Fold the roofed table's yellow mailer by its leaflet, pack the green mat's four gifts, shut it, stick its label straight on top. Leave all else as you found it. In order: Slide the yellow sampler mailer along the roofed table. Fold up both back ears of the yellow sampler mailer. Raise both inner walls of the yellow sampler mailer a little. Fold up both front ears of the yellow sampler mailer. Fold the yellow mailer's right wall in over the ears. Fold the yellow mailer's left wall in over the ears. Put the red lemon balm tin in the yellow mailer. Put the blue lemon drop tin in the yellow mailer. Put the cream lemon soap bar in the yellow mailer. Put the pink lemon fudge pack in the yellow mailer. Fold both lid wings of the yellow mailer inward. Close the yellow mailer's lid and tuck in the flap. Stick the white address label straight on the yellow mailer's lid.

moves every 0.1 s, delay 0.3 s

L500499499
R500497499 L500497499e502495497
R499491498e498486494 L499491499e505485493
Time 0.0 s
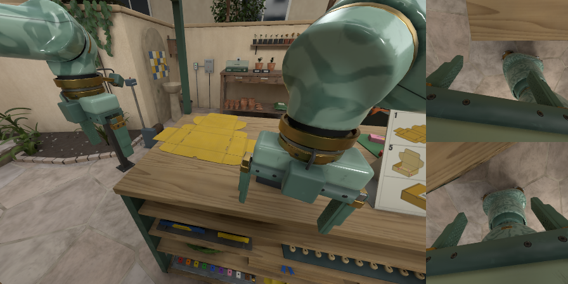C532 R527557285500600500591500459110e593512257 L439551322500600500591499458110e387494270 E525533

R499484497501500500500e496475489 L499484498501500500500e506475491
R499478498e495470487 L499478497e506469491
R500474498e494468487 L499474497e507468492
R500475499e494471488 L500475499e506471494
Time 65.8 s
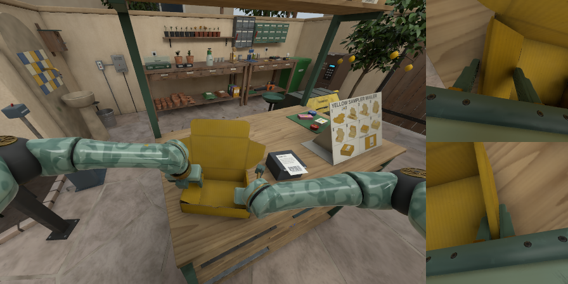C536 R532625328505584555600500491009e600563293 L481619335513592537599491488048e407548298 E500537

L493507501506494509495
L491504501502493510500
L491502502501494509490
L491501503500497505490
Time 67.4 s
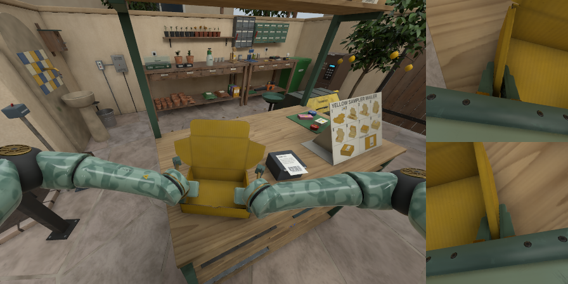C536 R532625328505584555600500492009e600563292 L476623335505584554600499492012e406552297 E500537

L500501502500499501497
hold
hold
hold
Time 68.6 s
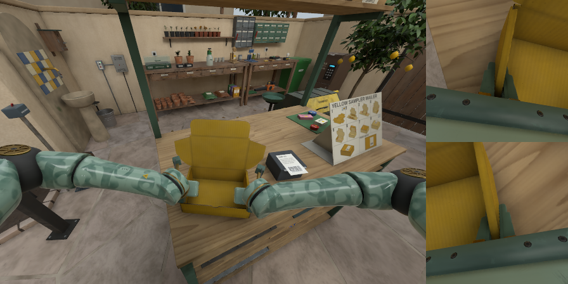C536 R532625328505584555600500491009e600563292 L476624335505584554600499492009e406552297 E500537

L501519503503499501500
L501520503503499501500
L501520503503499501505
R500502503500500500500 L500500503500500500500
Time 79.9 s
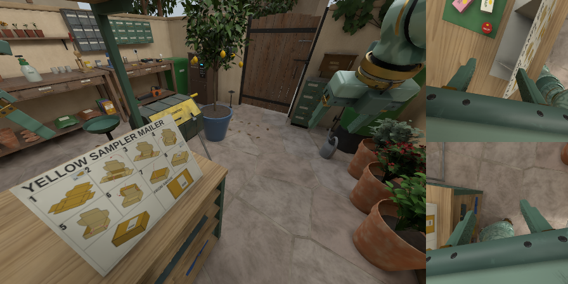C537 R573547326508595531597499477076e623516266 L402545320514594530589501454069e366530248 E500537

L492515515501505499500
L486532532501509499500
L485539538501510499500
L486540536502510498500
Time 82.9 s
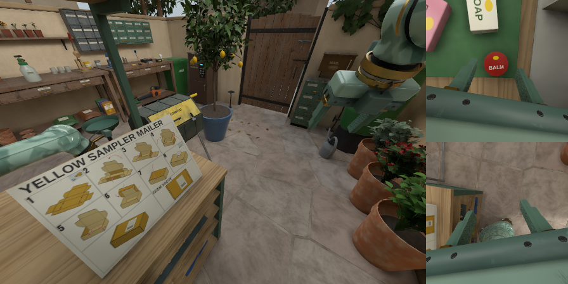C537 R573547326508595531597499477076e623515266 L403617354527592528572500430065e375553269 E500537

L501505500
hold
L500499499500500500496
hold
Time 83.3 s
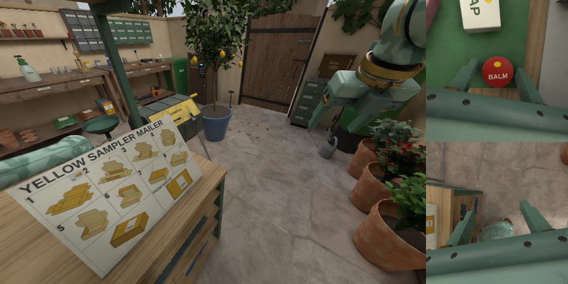C537 R573547326508595531597499477076e623515266 L404625355527592528572500430065e377556271 E500537

L500499500500500500496
hold
L500499499500500500496
hold
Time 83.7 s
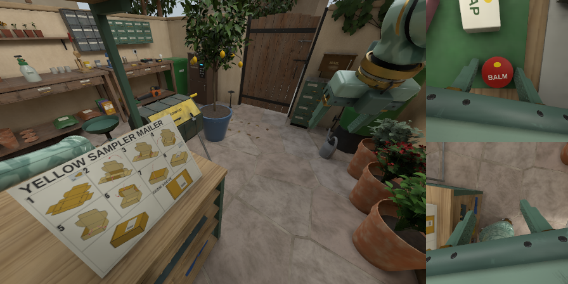C537 R573547326508595531597499477076e623515266 L404625355527592528572500430061e377556271 E500537

L500499500501500500496
hold
L500500499500500500496
hold
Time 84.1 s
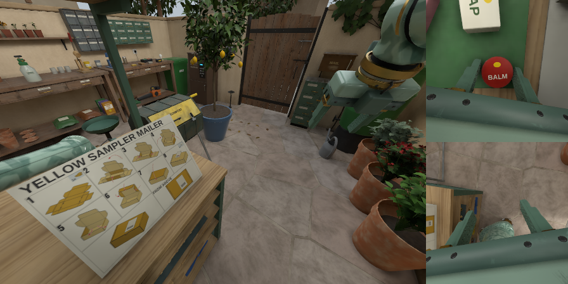C537 R573547326508595531597499477076e623515266 L404625355527592528572500430051e377556271 E500537

L499496499
L498478498500500500496
L497457496
L494449491e489477487
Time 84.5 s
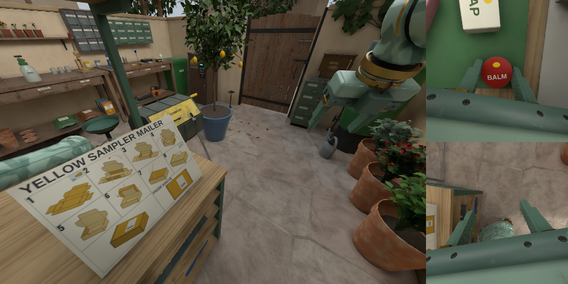C537 R573547326508595531597499477076e623515266 L404625355527592528572500430049e376556270 E500537

L492448487
L491450485499498500500
L490449486499497500500
L490449487499497501500
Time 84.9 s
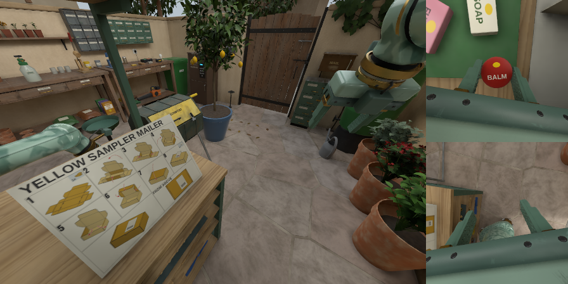C537 R573547326508595531597499477076e623516266 L402607352527592529572501430049e372548265 E500537

L491449487499497501500
L493449485499497500500
L495450484499496500500
L501452480498495501500
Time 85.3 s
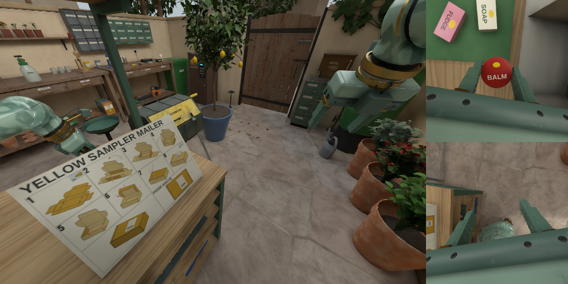C537 R573547326508595531597499477076e623515266 L397585346525592529575501433049e369541259 E500537

L508454476498494501500
L515458472498493501500
L520462469498492501500
L523464468497492501500e500484492
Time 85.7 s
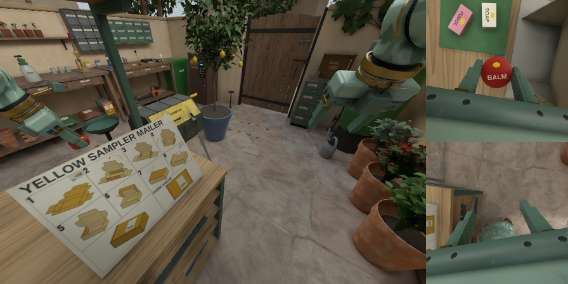C537 R573547326508595531597499477076e623515266 L397564338522593529579500439049e368535255 E500537

L522467470497492501500
L514480481
L505493493
hold
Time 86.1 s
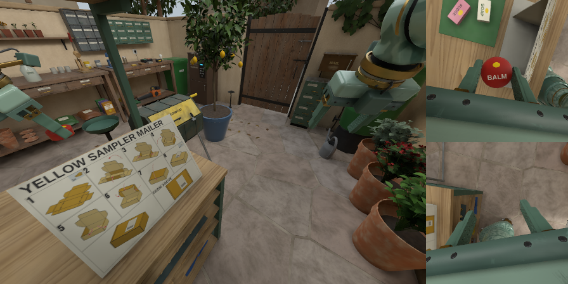C537 R573547326508595531597499477076e623516266 L405548325517594529586500448049e367529252 E500537

hold
hold
B499501506
B498503516
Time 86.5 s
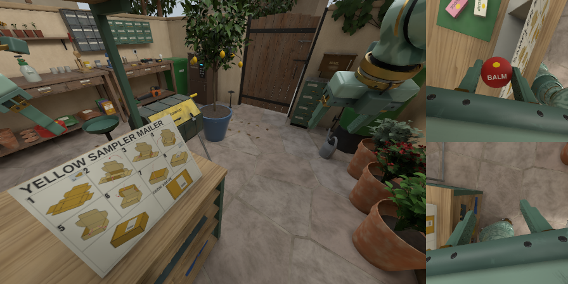C537 R573547326508595531597499477076e623516266 L407545322516595528587500450049e368528252 E500537

B496506528
B494509539
B492511548
B490512557
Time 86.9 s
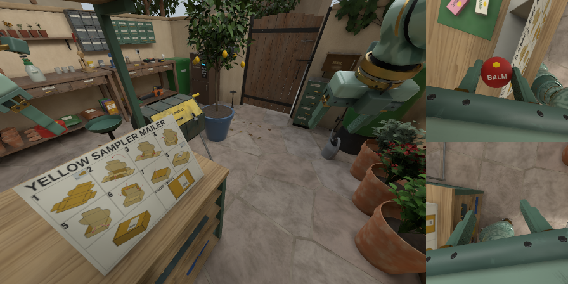C537 R573547326508595531597500477076e621516267 L407545322516595528587500450049e366528250 E500537

B489513564
B488514570
B487516574
B487516576
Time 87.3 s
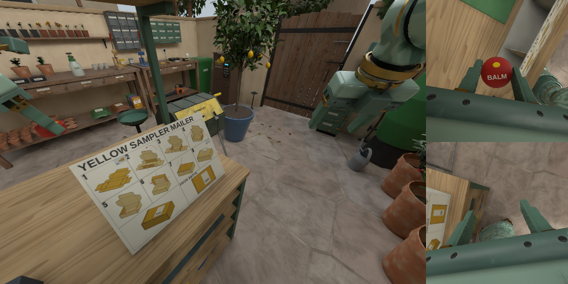C537 R573547326508595531597499477076e621516269 L407545322516595528587500450049e365528248 E500537

B487516577
B487516576
B488515572
B489514567
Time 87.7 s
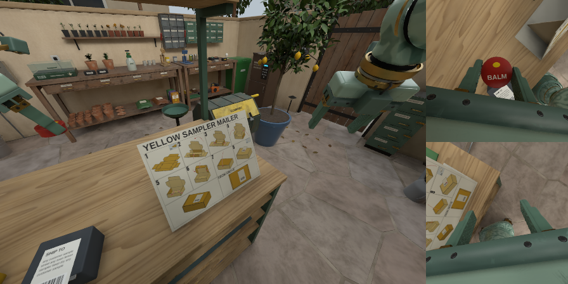C537 R573547326508595531597499477076e623516266 L407545322516595528587500450049e368528252 E500537

B490513561
B491511553
B493510545
B494508535
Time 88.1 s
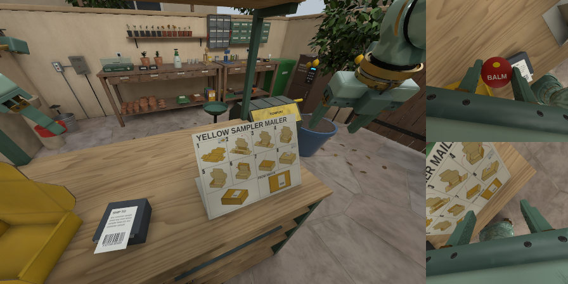C537 R573547326508595531597499477076e623516266 L407545322516595528587500450049e368528252 E500537

L501500500 B496505523
B498502512
L502499500500499501500
hold
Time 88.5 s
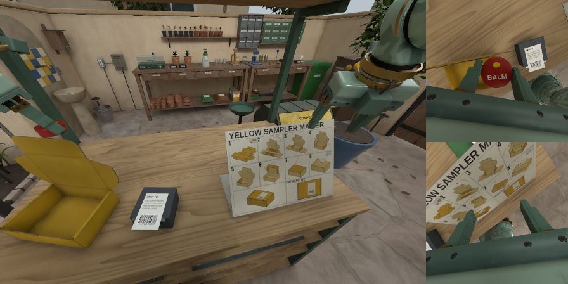C537 R573547326508595531597499477076e623516267 L407545322516595528587500450049e367528251 E500537

hold
hold
hold
L500499499
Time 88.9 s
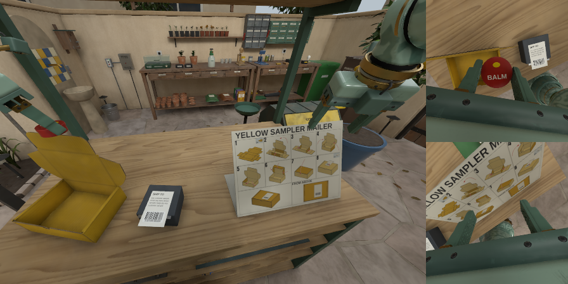C537 R573547326508595531597499477076e623516266 L407545322515595528587500451049e367528252 E500537

hold
hold
L491517492498490501500
L483535484497480501500
L479541482497479501500
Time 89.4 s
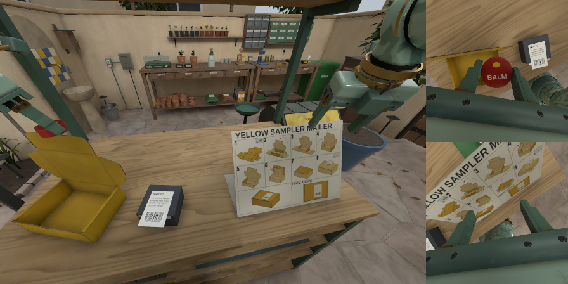C537 R573547326508595531597499477076e623516266 L407545322515595528587500451049e367528252 E500537

L479542483498482500500
L481542486499488500500
L482543487499492500500
L482543487500496500500
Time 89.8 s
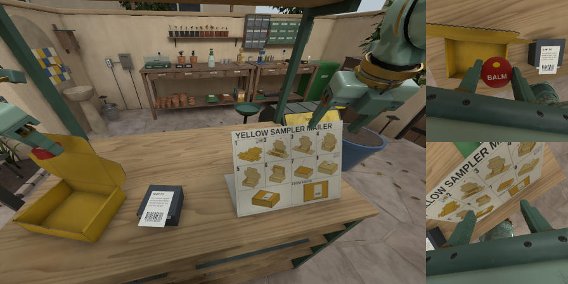C537 R573547326508595531597499477076e623516266 L400560316507596527597500475049e364534245 E500537

L482543488501498500500
L482544488502499500500
L482544488502500500500
Re500500500 L482543489e501510477
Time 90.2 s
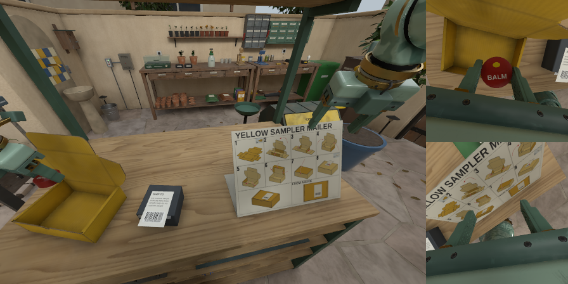C537 R573547326508595531597500477076e623516266 L391581310504596528599500486049e362542229 E500537

L483540490501500500500
L490524494
L497507497501500500500
hold
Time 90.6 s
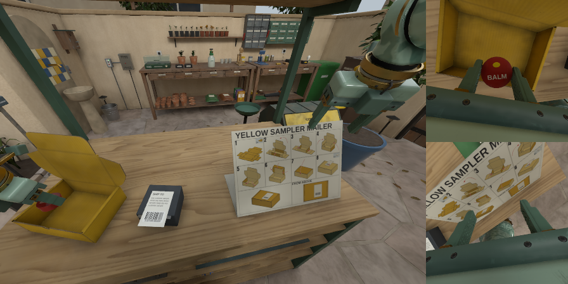C537 R573547326508595531597500477076e623516266 L383600306504595530599500486049e362546220 E500537

hold
L501518502
L501538504
L501545503
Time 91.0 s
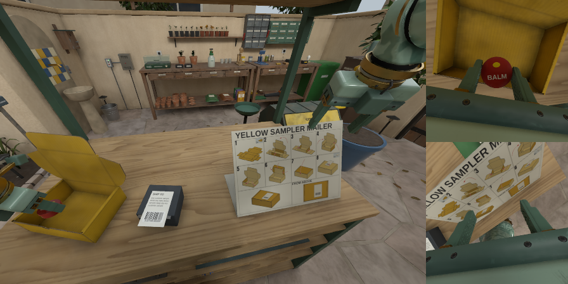C537 R573547326508595531597499477076e623516266 L382602305504595531599500486049e362546218 E500537

L500543500
L500533499
L500521499500500500510
L500510499500500500509
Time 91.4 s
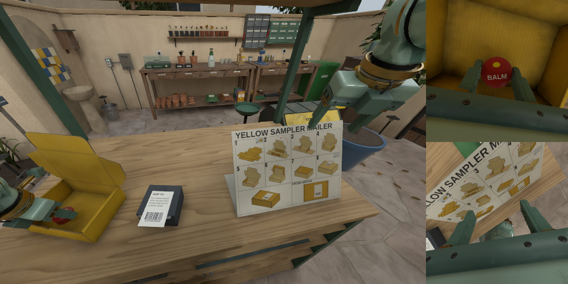C537 R573547326508595531597499477076e623515266 L383620306504595531599500486049e362546223 E500537

L500503499
hold
L500496500
L500477500
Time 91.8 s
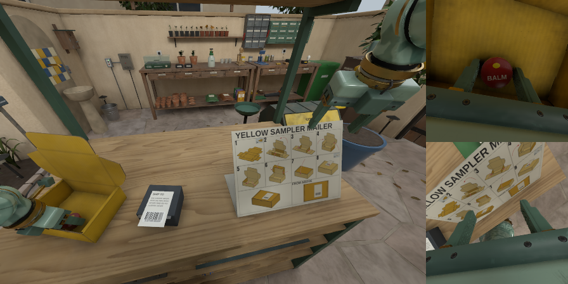C537 R573547326508595531597499477076e623515266 L383626306504595531599500486058e362546225 E500537

L500458500e502501486
L500449498e501502486
L500448495498500500496e500501489
L500451487495500501500e500501491
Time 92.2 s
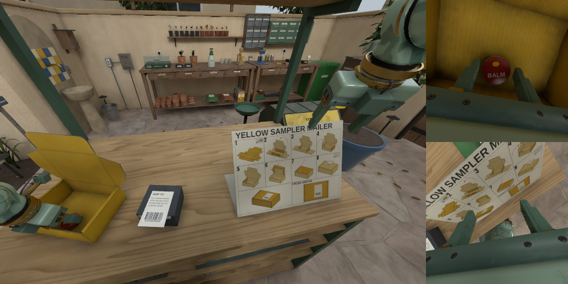C537 R573547326508595531597499477076e623516266 L383617306504595531599500486058e362546222 E500537

L499456482494500501496
L499473486496500501500
L500491494498500500496
hold
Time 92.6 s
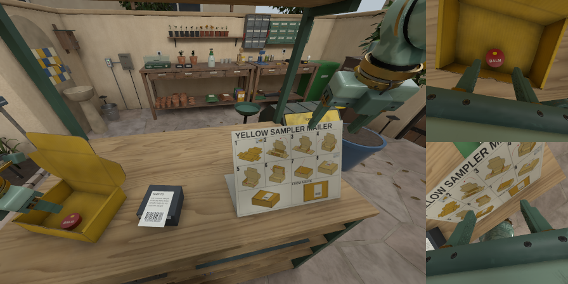C537 R573547326508595531597499477076e623516266 L383596301503597526599500486050e362546217 E500537

L500500501499500500496
hold
L500499499500500500497
hold
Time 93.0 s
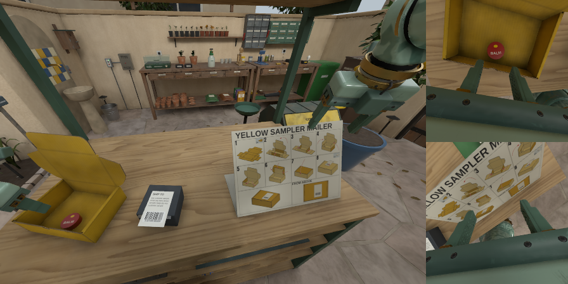C537 R573547326508595531597499477076e623516266 L382594300503597524599500486042e362546217 E500537

hold
hold
B500499502
B499494506
B497488512
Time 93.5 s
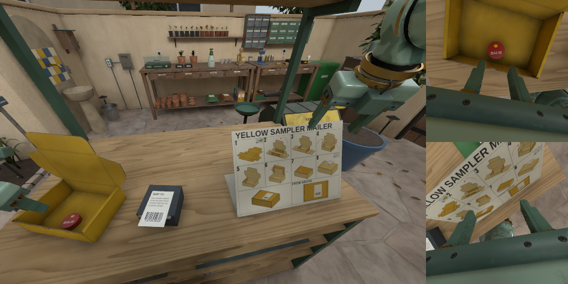C537 R573547326508595531597499477076e623516266 L382594300503597524599500486039e362546217 E500537

B496482519
B496476526
B495470532
B494465537
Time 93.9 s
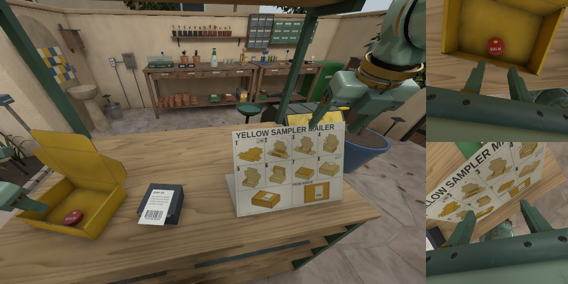C537 R573547326508595531597499477076e623515265 L382594300503597524599500486039e362546218 E500537

B493460542
B492455547
B492452551
B492449554
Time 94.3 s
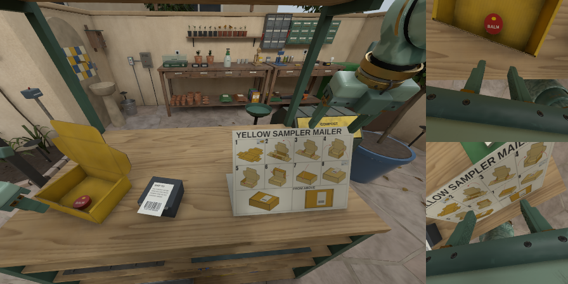C537 R573547326508595531597499477076e622516265 L382594300503597524599500486039e361546220 E500537

B492447556
B492445558
B491444559
B491444559
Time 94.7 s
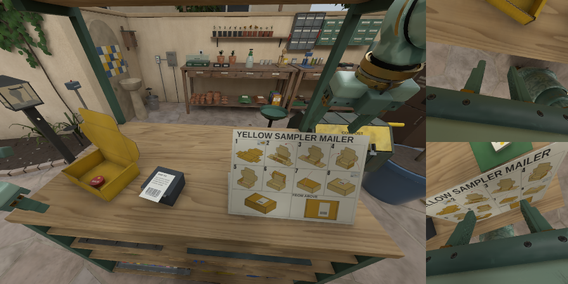C537 R573547326508595531597499477076e623516266 L382594300503597524599500486039e362546217 E500537

B492445558
B492446557
B492449555
L500500500 B492451552
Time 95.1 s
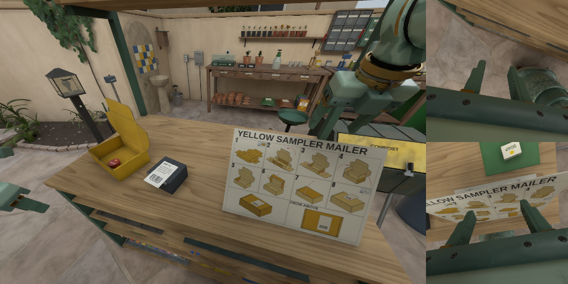C537 R573547326508595531597499477076e623516266 L382594300503597524599500486039e362546217 E500537

B492455548
B493459543
B494463539
B494468534
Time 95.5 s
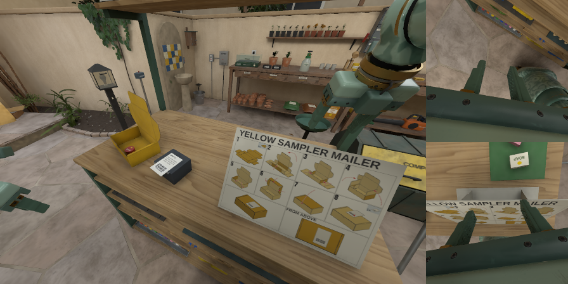C537 R573547326508595531597499477076e623516266 L382594300503597524599500486039e362546217 E500537

B495475527
B496480521
B497486515
B499492508
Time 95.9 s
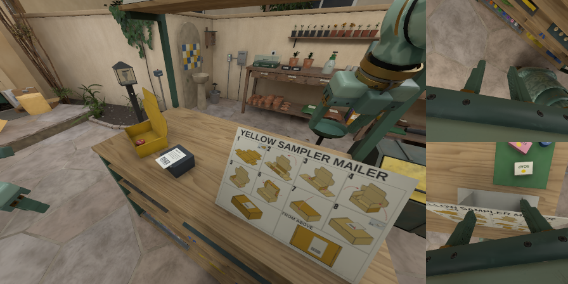C537 R573547326508595531597500477076e622516265 L382594300503597524599500486039e361546219 E500537

hold
hold
hold
hold
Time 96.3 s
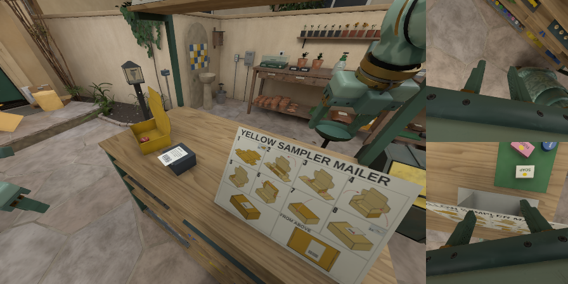C537 R573547326508595531597500477076e623516266 L382594300503597524599500486039e362546217 E500537

hold
hold
hold
R520508510
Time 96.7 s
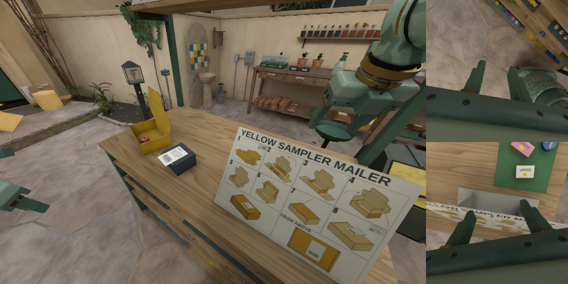C537 R573547326508595531597499477076e623516266 L382594300503597524599500486039e362546217 E500537

R540517520501501500500
R548522523
R547524522502501500500
R544527520
R543531517
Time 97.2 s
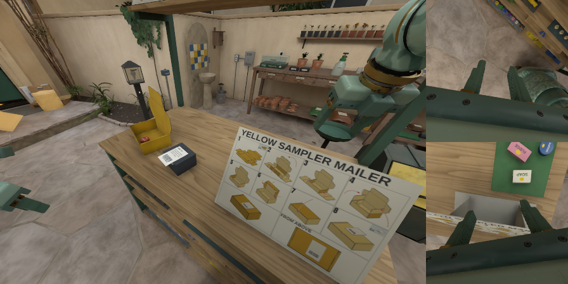C537 R581551331508595531597500477076e626520265 L383594300503597524599500486039e363546217 E500537

R542535515
R540537513
R539539512501500499500
R538540512
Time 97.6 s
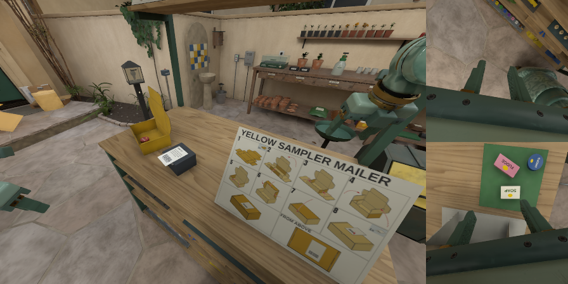C537 R603565340508595532597500476076e631532260 L382594300503597524599500486039e362546217 E500537

R538539512
R539539512
R538539512
R538540512502500499500
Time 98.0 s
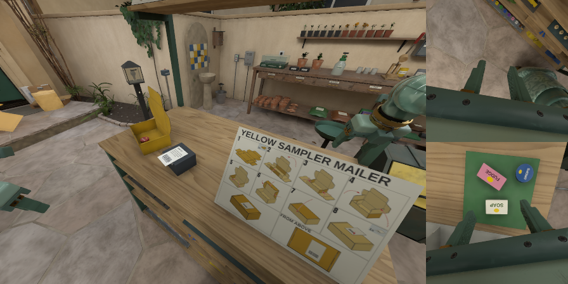C537 R620582346508594532597500476076e633539258 L382594300503597524599500486039e362546217 E500537

R538540512
R536536511e493510514
R522522507
R508507502
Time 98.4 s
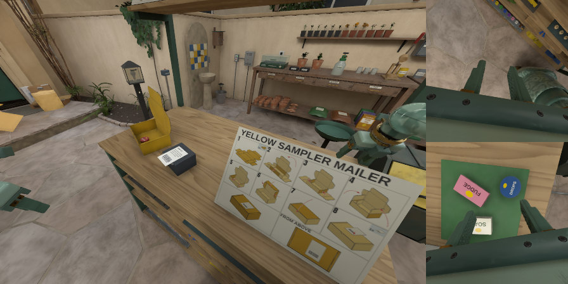C537 R636600351508594533597500476076e631545262 L382594300503597524599500486039e362546217 E500537

R500500500
hold
hold
hold
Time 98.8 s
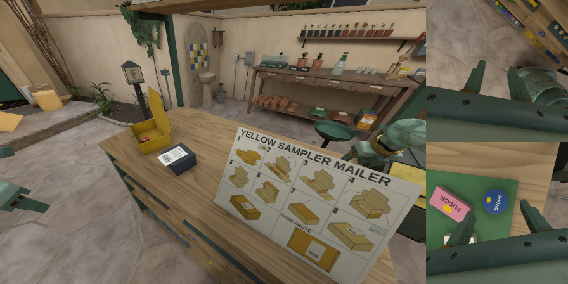C537 R644608354508594533597500476076e630546264 L382594300503597524599500486039e362546217 E500537

R499510501500500500496
R498521503
R499526504
R499526504
